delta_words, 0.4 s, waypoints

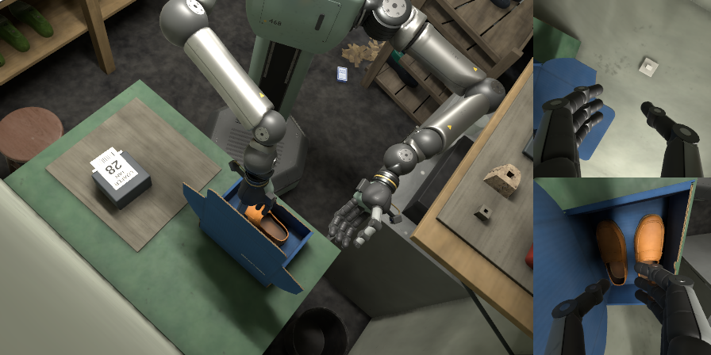R 138 1033 357, 6 97 -22, 71 11 69, 35, tips 0 -27 145, 23 26 147, 0 26 146, -23 26 146. L 339 857 245, -55 17 -81, 24 -90 -36, 55, tips 0 37 145, 23 -36 147, 0 -36 147, -23 -36 147. Base. Camera 1197, 16 90 40, 99 -17 0

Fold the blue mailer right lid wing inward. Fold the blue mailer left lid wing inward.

R left 68 up 73 away 52 tipnear 8 tipleft 8 open 1t500499500i500501500m500501500r500500500 L left 24 down 69 near 37 tipaway 17 cw 14 open 1t500500500i500500500m500500500r500500500 B500500500
